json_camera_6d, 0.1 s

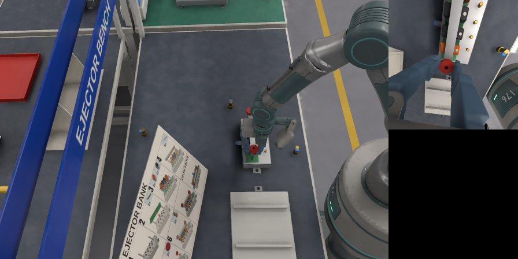R 218 67 1285, 5 56 83, 99 7 -11, 28. Base. Camera 1227, -6 -56 -83
{"arm": {"position": [0.218, 0.067, 1.285], "rotation": [0.119, -0.828, 0.547, 0.991, 0.069, -0.111], "gripper": 0.028}, "base": [0.000, 0.000, 0.000]}

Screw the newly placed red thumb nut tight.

{"arm": {"position": [0.216, 0.072, 1.281], "rotation": [0.560, -0.701, 0.441, 0.827, 0.440, -0.351], "gripper": 0.018}, "base": [0.000, 0.000, 0.000]}
